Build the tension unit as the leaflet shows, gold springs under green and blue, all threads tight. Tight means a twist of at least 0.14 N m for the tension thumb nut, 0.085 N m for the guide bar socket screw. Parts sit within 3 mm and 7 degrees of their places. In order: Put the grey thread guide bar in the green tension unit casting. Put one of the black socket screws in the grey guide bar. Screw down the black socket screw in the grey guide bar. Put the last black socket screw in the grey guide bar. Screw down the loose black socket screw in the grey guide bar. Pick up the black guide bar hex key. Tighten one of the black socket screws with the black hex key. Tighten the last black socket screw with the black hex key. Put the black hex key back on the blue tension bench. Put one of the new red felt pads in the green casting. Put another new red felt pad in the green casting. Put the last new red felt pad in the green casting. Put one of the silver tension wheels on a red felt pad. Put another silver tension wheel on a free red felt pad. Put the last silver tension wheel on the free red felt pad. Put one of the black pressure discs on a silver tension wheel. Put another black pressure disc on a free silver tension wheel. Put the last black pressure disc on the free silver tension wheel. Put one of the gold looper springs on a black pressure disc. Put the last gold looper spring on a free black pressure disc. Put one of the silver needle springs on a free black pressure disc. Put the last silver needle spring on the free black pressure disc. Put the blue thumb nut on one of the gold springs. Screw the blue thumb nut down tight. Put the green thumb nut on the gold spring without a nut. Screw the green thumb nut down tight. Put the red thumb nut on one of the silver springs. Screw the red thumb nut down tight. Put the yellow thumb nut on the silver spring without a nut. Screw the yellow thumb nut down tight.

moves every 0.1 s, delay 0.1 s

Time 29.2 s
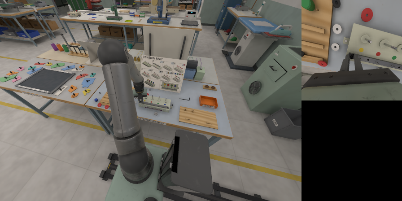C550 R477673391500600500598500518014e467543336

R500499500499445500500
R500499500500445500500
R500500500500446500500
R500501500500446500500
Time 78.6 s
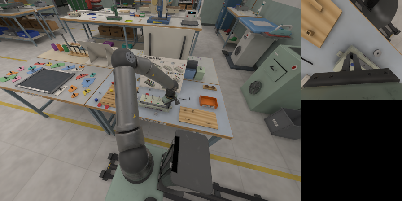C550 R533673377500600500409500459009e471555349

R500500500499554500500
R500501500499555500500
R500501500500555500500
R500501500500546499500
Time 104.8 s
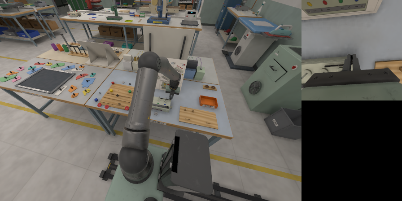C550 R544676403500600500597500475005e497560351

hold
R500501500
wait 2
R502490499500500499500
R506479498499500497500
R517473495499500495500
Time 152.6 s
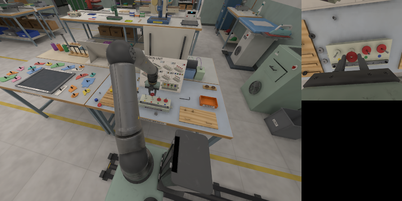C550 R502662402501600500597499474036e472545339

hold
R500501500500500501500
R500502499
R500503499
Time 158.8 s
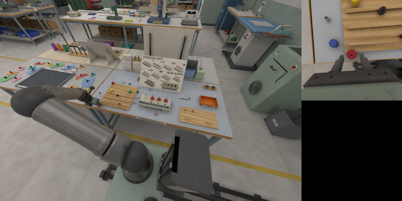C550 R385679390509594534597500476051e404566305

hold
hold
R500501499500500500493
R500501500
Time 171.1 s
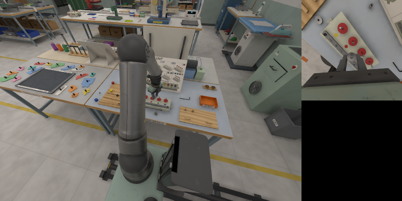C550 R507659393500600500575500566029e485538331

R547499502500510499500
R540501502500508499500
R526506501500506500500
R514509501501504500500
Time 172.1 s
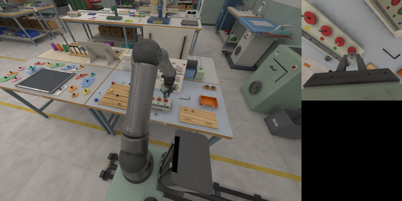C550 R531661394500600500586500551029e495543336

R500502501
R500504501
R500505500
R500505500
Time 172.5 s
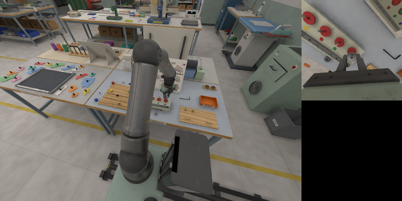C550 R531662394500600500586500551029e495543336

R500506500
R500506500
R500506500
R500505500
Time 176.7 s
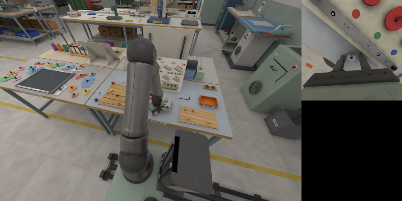C550 R509683368500600500586500550044e490542336

R500500500500500500493
hold
R500500500500500500495
hold
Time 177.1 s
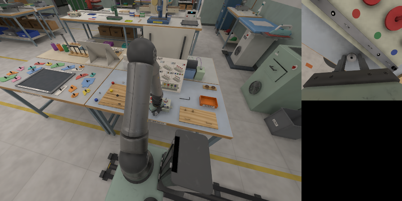C550 R509684368500600500586500550032e490542336

R500500500500500500493
hold
hold
hold
R500489500500500500493
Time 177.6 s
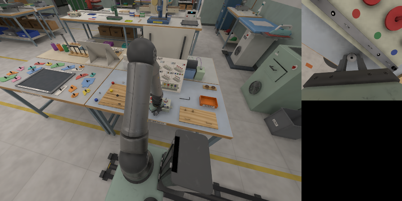C550 R509684368500600500586500550029e490542336

R501477502
R502467509
R504462518
R506464528
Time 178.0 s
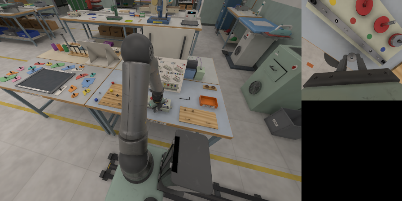C550 R510673370500600500586500550029e488537330

R508471535
R509478541
R510483542
R509490538
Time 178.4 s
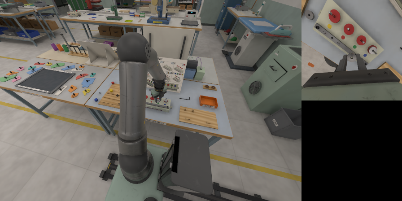C550 R514660386500600500586500550029e485536329

R507497531
R504504519
R502509509
R501507503
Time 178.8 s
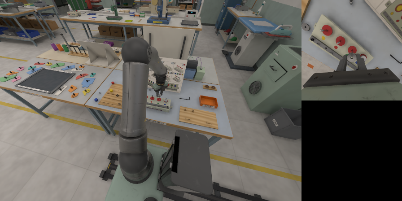C550 R517660397500600500586500550029e486541336

R500503501
hold
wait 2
R500501500
R500503500
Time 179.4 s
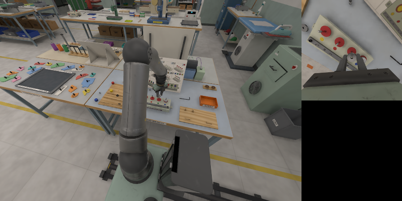C550 R517661398500600500586500550029e487543337

R500505500
R500505500
R500505500
R500506500
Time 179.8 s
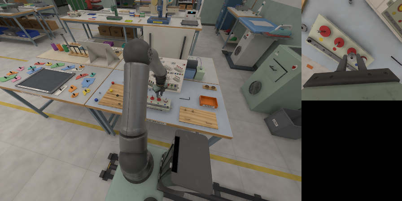C550 R517663398500600500586500550029e487543338

R500506500
R500506500
R500505500
R500505500
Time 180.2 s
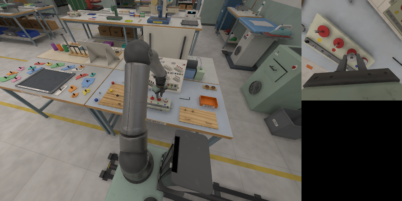C550 R516665398500600500586500550029e487545339

R500506500
R500506500
R500505500
R500505499
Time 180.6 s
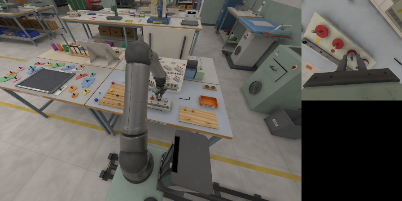C550 R516668398500600500586500550029e487546340

R500506500
R500506500
R500505500
R500505500500500500515
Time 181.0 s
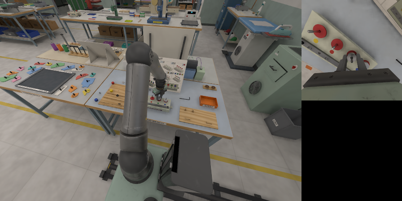C550 R517671398500600500586500550029e488547342

R500503500500500500508
hold
R500500500
hold
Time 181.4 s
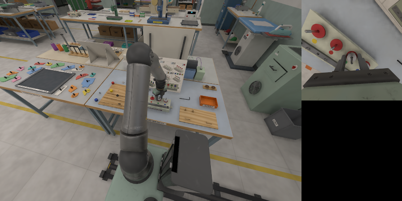C550 R517672398500600500586500550037e488548342

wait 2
R500488500
R498476500500499500500
R492469500500496500500
R484469500500492500507
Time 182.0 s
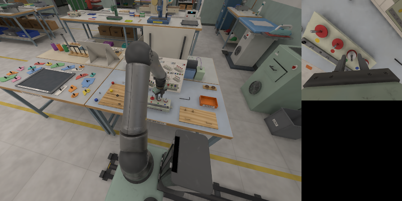C550 R516667398500600500586500551037e487545340

R470476499500490500500
R457486498500488500500
R451496499499486500500
R450502499500485500500
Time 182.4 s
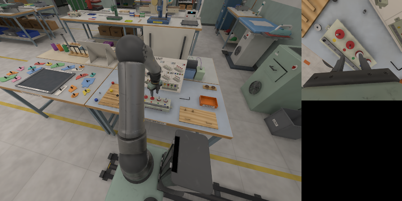C550 R504657398500600500578500563044e482539333

R450507499500484500500
R450510499500484501500
R451514499500484501500
R453517499500485500500
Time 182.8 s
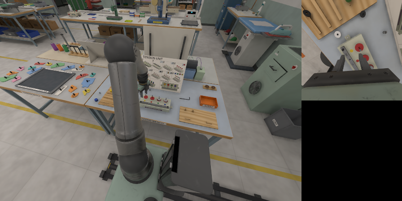C550 R482659397500600500561500580044e474538332

R460521499500487500500
R469524499500489500500
R481522500500491500500
R491518500500493500500
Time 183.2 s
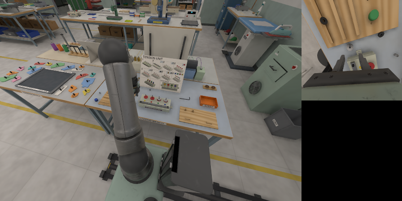C550 R464668397500600500543500590044e467543336

R498510500
hold
R500500500
hold
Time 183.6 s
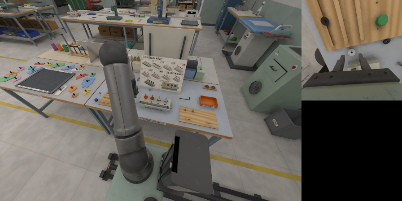C550 R462673397500600500537500593044e466545339

R500502500
R500512500
R500522500
R500524500
R500520500
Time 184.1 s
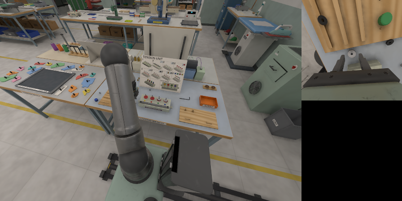C550 R462678397500600500537500593044e466548341

R501511500
R501504500
R500500500
R500500500500500500493
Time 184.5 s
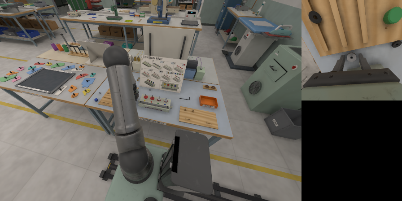C550 R462684397500600500537500593044e466551344

hold
R500500500500500500496
hold
R500500500500500500493
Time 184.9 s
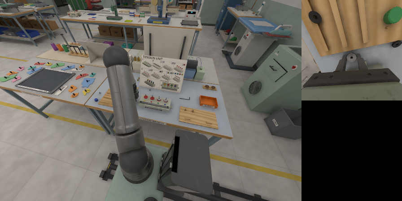C550 R462684397500600500537500593032e466551344

hold
R500500500500500500494
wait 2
R500489500500501500500
R501476500500503500500
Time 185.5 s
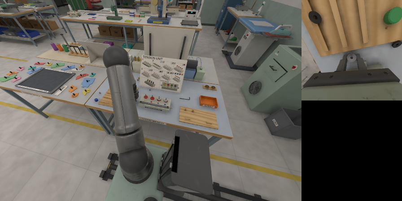C550 R462684397500600500537500593029e466551344

R506465501500506500500
R513459502500508500500
R522460503500511500500
R531466503500513500500
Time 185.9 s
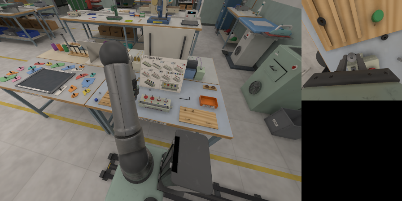C550 R465670397500600500545500589029e467543337

R539476505499514500500
R544484505499515500500
R546492506500515500500
R547496506500513500500
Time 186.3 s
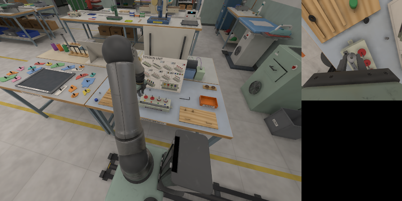C550 R481658399500600500563500578029e473539332

R543501505500511500500
R536505504500510500500
R522509503500507500500
R510511502500505499500
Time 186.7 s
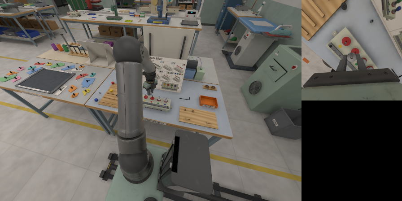C550 R498658401499600500575501566029e480541335

R503508500
hold
R500500500
hold
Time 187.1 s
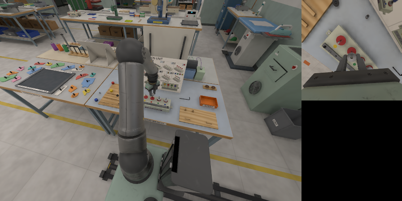C550 R502661402500600500579500562029e481543337

hold
R500501500
R500502500
R500504500
R500505500
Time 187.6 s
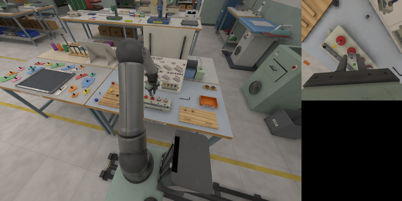C550 R502662402500600500579500562029e481543338

R500506500
R500506500
R500506500
R500505500
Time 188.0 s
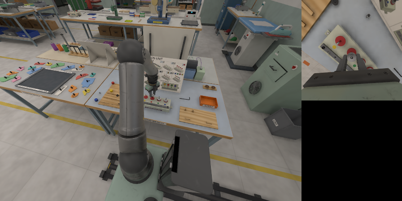C550 R502664402500600500579500562029e481544339

R500505500
R500505500
R500506500
R499506500
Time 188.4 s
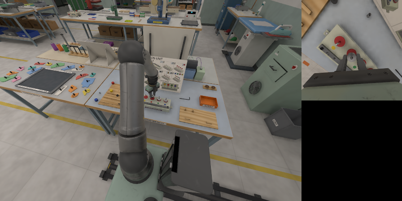C550 R502666402500600500579500562029e482545340

R499506500
R500506500
R500505500
R500505500
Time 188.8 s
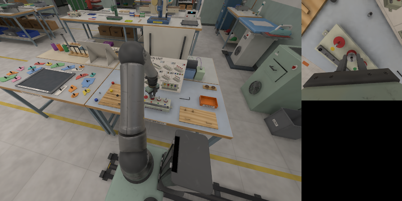C550 R502669402500600500579500562029e482546341

R500505500
R500506500
R500505500501500500515
R500502500500500500508
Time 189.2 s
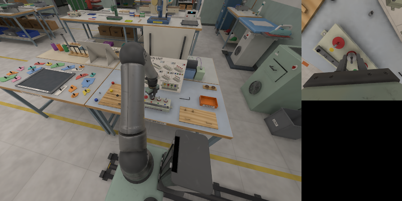C550 R502672402500600500579500562029e482548342

hold
hold
hold
hold
R500491500
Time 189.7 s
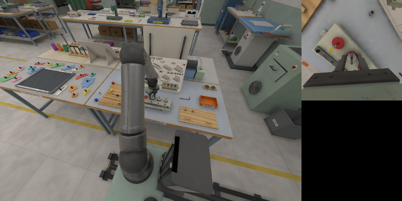C550 R502672402500600500579500562037e482548343

R500481500
R500473500
R500471500
R500475500
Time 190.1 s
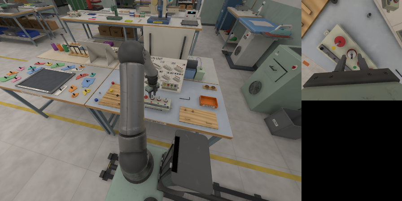C550 R502667402500600500579500562037e481544339

R500484500
R501492500
hold
hold
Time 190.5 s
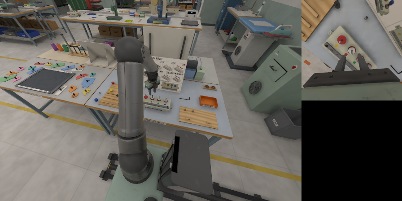C550 R502657402500600500579500562037e481541335

hold
hold
B506500500
B518500500
B530500500
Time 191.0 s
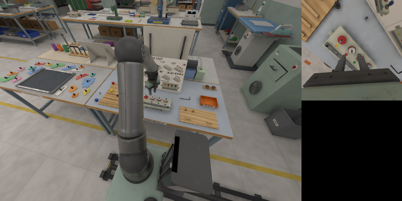C550 R502657402500600500579500562037e481541335

B541500500
B550501500
B557501500
R499500500 B562500500
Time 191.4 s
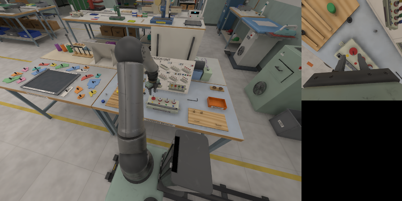C550 R502657402500600500579500562037e484541335

B564500500
B563500500
B559501500
B553501500
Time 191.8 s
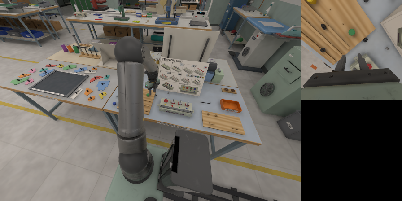C550 R502657402500600500579500562037e484541334

B546500500
B537500500
B526500500
B513500500
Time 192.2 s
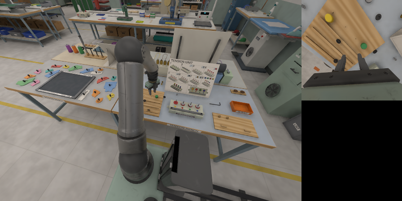C550 R502657402500600500579500562037e483541335

hold
hold
hold
hold
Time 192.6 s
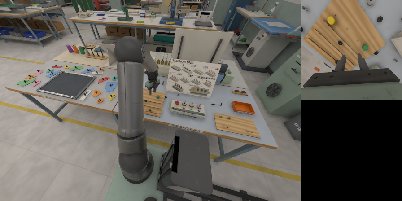C550 R502657402500600500579500562037e481541335

hold
R497502511
R494505525500500500507
R492509538
R490510545
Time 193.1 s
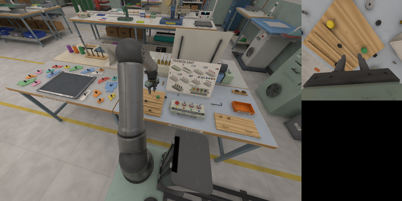C550 R501658405500600500579500562037e480544339

R489511549
R488511549
R489512548
R489514548
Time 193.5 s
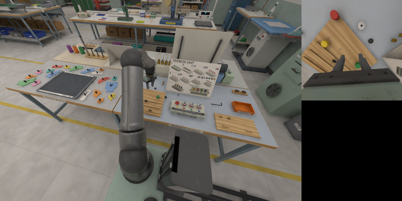C550 R497662425500600499579500562044e479559352

R490516545
R491517539
R494516526
R497514513
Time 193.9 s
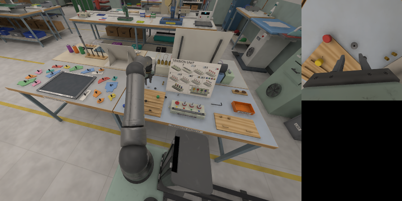C550 R492669447500600499579500562044e480580363

R499508505
hold
hold
hold
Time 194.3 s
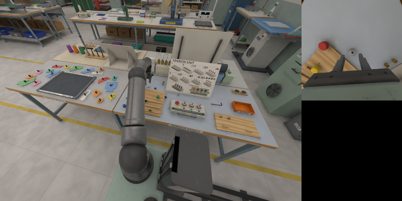C550 R491673451500600499579500562044e480587365

hold
hold
R501500500
hold
hold
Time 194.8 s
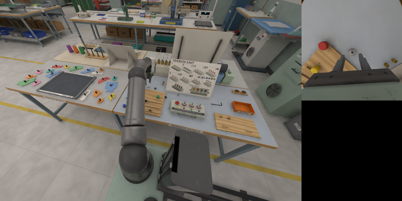C550 R492673451500600500579500562044e480586365

hold
R501512500
R502523500
R502525501
R501519501
